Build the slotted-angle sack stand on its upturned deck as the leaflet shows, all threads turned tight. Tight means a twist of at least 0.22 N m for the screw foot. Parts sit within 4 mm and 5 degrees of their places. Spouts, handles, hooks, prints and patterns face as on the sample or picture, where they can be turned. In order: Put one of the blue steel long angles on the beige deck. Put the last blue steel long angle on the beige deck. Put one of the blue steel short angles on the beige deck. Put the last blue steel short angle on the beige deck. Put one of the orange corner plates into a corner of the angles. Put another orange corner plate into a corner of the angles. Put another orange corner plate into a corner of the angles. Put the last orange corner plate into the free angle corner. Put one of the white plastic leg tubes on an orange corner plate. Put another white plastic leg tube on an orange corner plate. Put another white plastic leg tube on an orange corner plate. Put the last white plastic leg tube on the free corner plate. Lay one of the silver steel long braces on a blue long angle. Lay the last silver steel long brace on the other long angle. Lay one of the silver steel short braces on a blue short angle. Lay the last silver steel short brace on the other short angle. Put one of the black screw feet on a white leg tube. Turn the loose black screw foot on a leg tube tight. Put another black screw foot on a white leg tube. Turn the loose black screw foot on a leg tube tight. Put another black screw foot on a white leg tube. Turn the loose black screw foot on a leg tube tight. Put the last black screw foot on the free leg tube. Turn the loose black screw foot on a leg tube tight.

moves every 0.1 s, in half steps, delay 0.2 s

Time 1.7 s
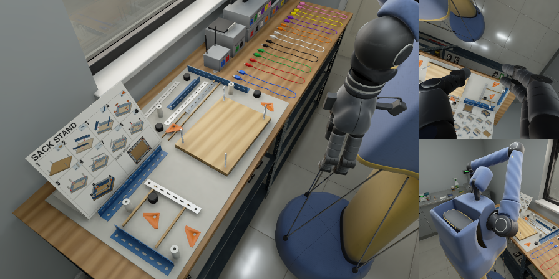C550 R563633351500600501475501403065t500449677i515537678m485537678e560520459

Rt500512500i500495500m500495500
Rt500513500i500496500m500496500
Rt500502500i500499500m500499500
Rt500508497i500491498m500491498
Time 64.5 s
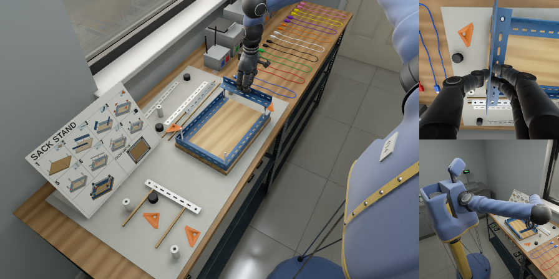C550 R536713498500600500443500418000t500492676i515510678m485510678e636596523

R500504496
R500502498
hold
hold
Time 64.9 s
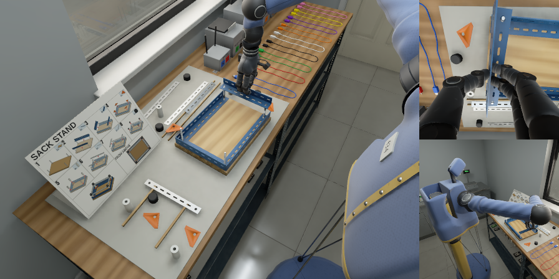C550 R536714498500600500443500418000t500492676i515510678m485510678e635596523

hold
R502506496
R502520496
R502532498
R500540498
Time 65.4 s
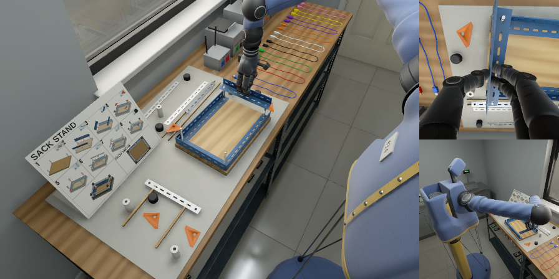C550 R536716498500600500443500418000t500492676i515510678m485510678e635597523

R500542498
R502542498
R504538498e496522502
R504534498e494522500
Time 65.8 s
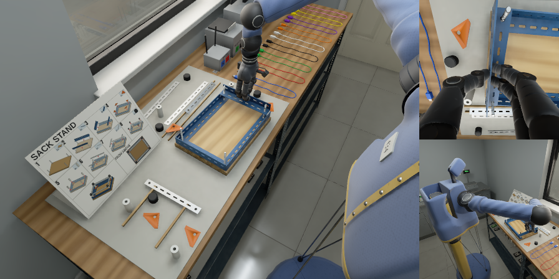C550 R536725498500600500443500418000t500492676i515510678m485510678e632599524

R504524500e498516500
R504510502e508518500
Re508508500
R504498500
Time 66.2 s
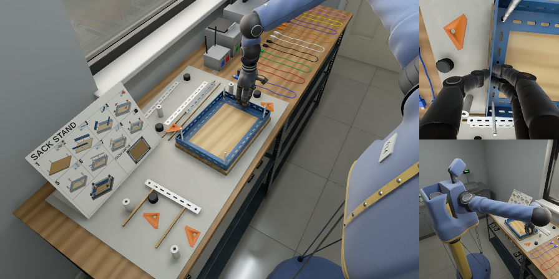C550 R536733498501600500443500418000t500492676i515510678m485510677e631603524

hold
hold
R502498498
R502500498t500527484i500478489m500474486
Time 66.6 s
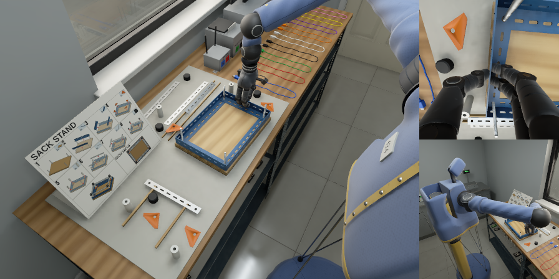C550 R536734499500600500443500418000t500492676i515510678m485510677e632604524

R502494498
hold
R502496498
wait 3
R502496498t500520490i500484493m500481491
Rt500506498i500495499m500494498
Rt500499500i500501500m500501500
Rt500498500i500502500m500502500
Rt500497499i500503499m500503499
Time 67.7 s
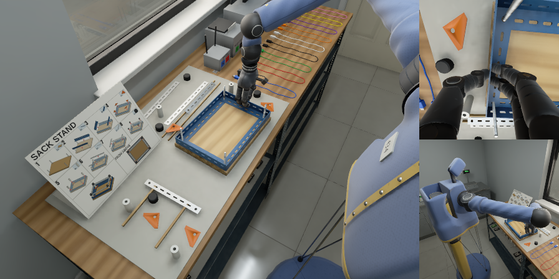C550 R536734499500600500443500418000t500491676i515511678m485510678e632604524

R502498498t500495499i500504499m500504499
Rt500493500i500506500m500506500
Ri500504501
R500492496t500503501i500496501m500497501
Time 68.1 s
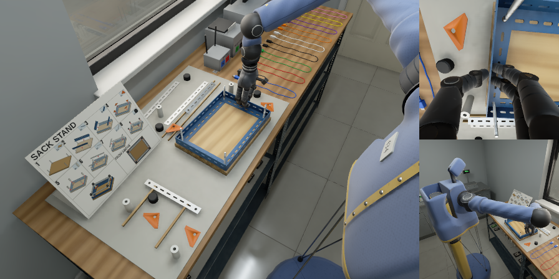C550 R537734499500600500443500418003t500488676i515514678m485513678e632604524

R500480496t500504500i500495500m500496500
R500464498t500504500i500494499m500495500
R502438498t500505500i500494499m500495500
R502416496i500499500m500495500
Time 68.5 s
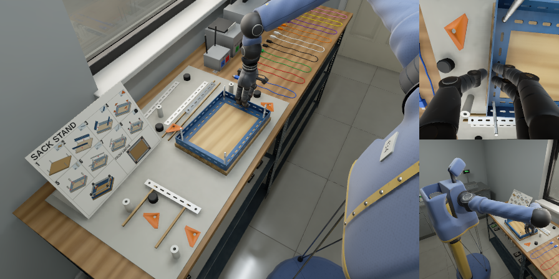C550 R537733499500600500443500418009t500485676i515516679m485516678e632603524

R500412496t500504500m500495500
R500424496t500501500i500499500m500499500e506480496
R500446496t500508496i500492497m500494497
R500466496500500498500t500518490i500483493m500486493
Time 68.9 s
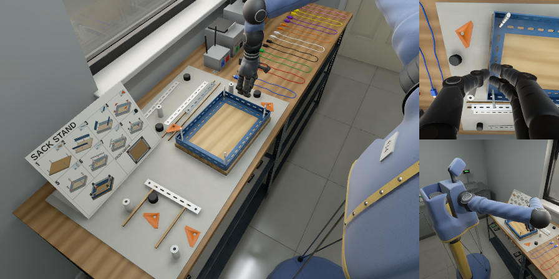C550 R537717499499600500443500418000t500491676i515512678m485510678e637601523

R502484498t500526484i500478489m500479489
Rt500522487i500482491m500482491
Rt500516491i500487494m500487494
Rt500509495i500492497m500493497
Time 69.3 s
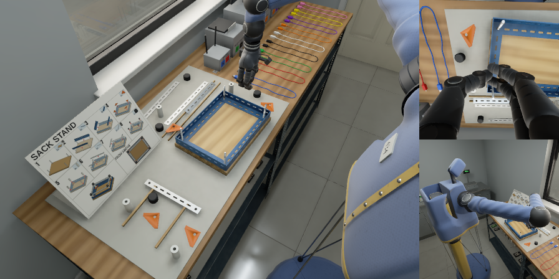C550 R537709499500600500443500418000t500497674i515505676m485505676e638598523

Rt500506497i500496498m500496498
Rt500492504i500509504m500510504
Rt500463511i500531509m500528508
Rt500435510i500566507m500556509
Rt500431501i500572499m500562502
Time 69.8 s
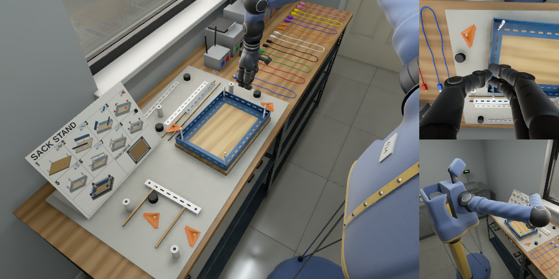C550 R537709499500600500443500418000t500492676i515510678m485510678e638598523

Ri500550494m500555494
Rt500472492i500525493
Rt500485495i500511496m500518495
Rt500490496m500507497
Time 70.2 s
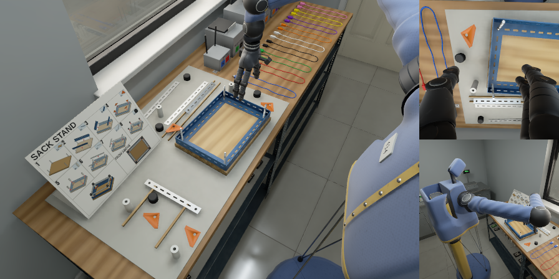C550 R537709499500600500443500418133t500422682i515581682m485573684e638598523

R500494496t500502498i500497498m500497498
R498484494t500512499i500488499m500488499
R497478488500496500500
R492484473500488500500t500510499i500489499m500489499
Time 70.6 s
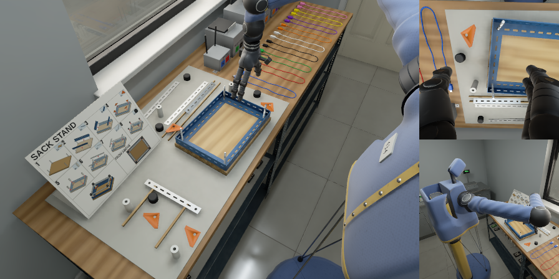C550 R537709499500600500443500418152t500411677i515587679m485586679e638598523

R485494453500478500500t500508500i500489500m500489500
R474504428500466500500t500507500i500488500m500488500
R465512408500458500500t500506500i500488500m500488500e428484500
R458514389500450500500t500506500i500488500m500488500e408480497
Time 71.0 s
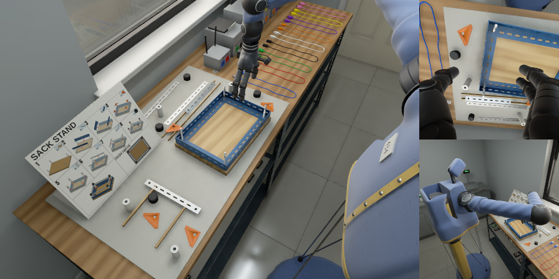C550 R534707491500600500453500412124t500425677i515571678m485571678e634597523

R455516379500444500500t500507500i500488500m500488500e394482492
R455518375500442500500t500508500i500488500m500488500e389488487
R455518375498440500500t500509500i500488499m500488499e381490479
R455516375498440500500t500510500i500488494m500488494e381492475
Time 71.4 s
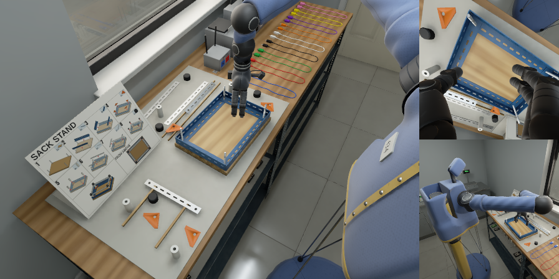C550 R525711468501600501491501400101t500433677i515556678m485556678e613592522

R455516373498442502500t500510500i500488488m500488488e376498465
R453516375498442502500t500510500i500487484m500487484e374500457
R453518375498442500500t500509498i500490488m500490488e375504451
R455518375498442500500t500511491i500497494m500497494e373508440
